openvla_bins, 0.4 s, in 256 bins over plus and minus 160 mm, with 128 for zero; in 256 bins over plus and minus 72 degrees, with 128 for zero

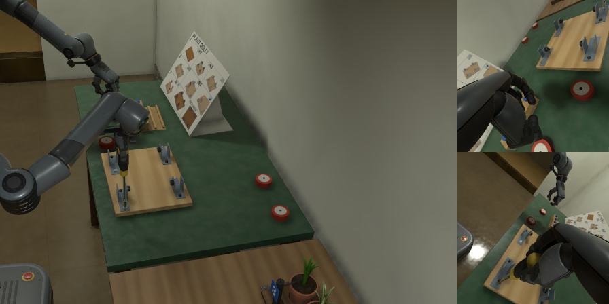R -320 5 1630, -9 82 56, -30 -56 77, 24, tips 20 27 126, 25 66 126, 6 67 122, -14 43 56. L -469 -214 2079, -9 81 59, -95 -25 21, 8, tips 17 -29 107, 25 -64 109, 6 -44 75, -13 -40 67. Base. Camera 2022, 9 -81 -58

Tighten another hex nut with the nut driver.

128 128 130 119 198 178 23 128 128 128 128 128 128 128 128 128 128 128 128 128 128 128 128 128 128 22 128 128 128 128 128 128 128 128 128 128 128 128 128 128 128
